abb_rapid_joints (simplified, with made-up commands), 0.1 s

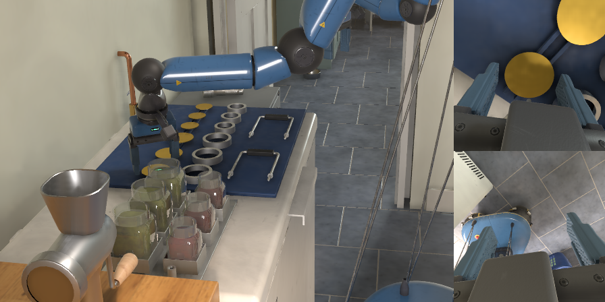R joints 18 15 88 0 -103 -18, 507 -351 85, 0 0 -100, 0 -100 0, 94. L joints 42 22 69 10 -89 -77, 473 519 38, 14 -10 -98, -57 -82 0, 78. Torso joints 799. Base. Camera -558 1522 677, 58 -71 -40, -79 -62 -5
T_ROB_R: MoveAbsJ [17.7,15.0,88.1,0.0,-103.2,-17.7], v10, fine, tool0;
T_ROB_R: g_MoveTo 94.0;
T_ROB_L: MoveAbsJ [42.1,21.7,69.1,9.9,-88.8,-76.9], v10, fine, tool0;
T_ROB_L: g_MoveTo 77.7;
Set_torso [799.3];
Set_base [0.0,0.0,0.0];

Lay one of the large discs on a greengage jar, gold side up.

T_ROB_L: MoveAbsJ [42.0,21.9,67.9,9.9,-87.7,-77.0], v50, fine, tool0;
T_ROB_L: g_MoveTo 60.7;
Set_base [-0.1,0.1,0.0];
